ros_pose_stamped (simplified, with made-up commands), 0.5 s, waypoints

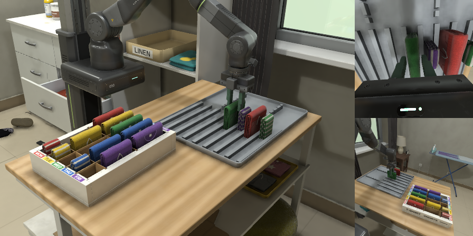R 687 78 86, 0 0 -100, 100 1 0, 34. Base. Camera 1324 -944 638, -59 66 -45, 74 67 1
pose: {position: {x: 0.6867, y: 0.0783, z: 0.0863}, orientation: {x: -0.702, y: -0.712, z: 0.000, w: 0.000}}
gripper: {position: 0.0344}
base: {forward: 0.0000, left: 0.0000, turn_left: 0.000}

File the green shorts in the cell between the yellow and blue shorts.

pose: {position: {x: 0.6870, y: 0.0784, z: 0.0846}, orientation: {x: -0.702, y: -0.712, z: -0.001, w: 0.000}}
gripper: {position: 0.0124}
base: {forward: 0.0000, left: -0.0001, turn_left: 0.000}
